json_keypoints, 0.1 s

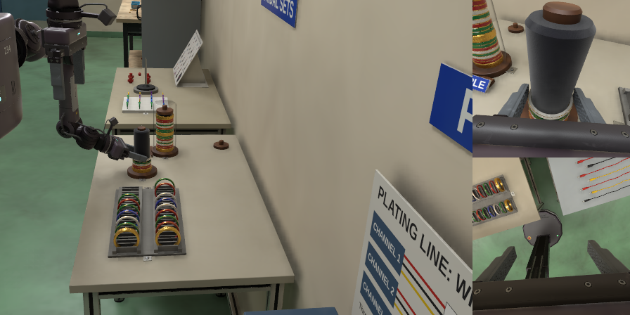R 348 -141 548, 0 0 -100, 0 -100 0, 110. L 309 646 68, 81 41 -42, 45 -89 0, 68. Base. Camera 736 -1193 858, -4 92 -39, 100 6 5
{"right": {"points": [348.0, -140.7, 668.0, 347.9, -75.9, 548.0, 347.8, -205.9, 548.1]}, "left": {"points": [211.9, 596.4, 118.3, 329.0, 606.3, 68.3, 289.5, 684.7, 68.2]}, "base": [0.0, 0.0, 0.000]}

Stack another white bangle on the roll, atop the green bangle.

{"right": {"points": [348.3, -140.9, 667.9, 348.1, -75.9, 547.9, 348.0, -205.9, 547.9]}, "left": {"points": [211.8, 596.1, 116.1, 332.9, 598.4, 65.7, 284.8, 692.7, 65.8]}, "base": [0.1, 0.0, 0.000]}
